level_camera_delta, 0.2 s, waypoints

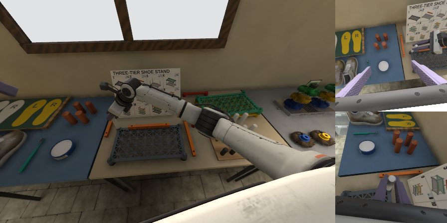R -294 441 378, -63 77 13, 20 0 98, 21. L -461 166 220, -4 91 42, 100 0 8, 128. Base. Head -15 47. Camera 585, 0 73 68, 100 0 0

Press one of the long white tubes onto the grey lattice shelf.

R500518500500500500480 L500500500 B500500500
